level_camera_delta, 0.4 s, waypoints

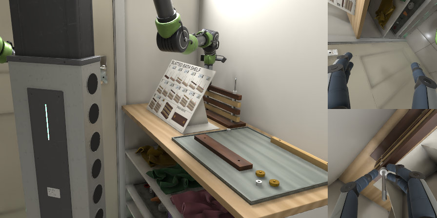R 236 305 1586, 0 100 0, -28 0 -96, 18, tips 0 -18 146, 12 18 146, -12 17 146. L -411 409 1340, 34 64 68, -29 77 -58, 126, tips 0 75 145, 12 -74 147, -12 -74 147. Base. Camera 475, 0 28 96, 100 -2 0

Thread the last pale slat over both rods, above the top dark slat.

R500492500500500500509t500495500i500503501m500504501 L500500500500500500500t500500500i500500500m500500500 B500500500
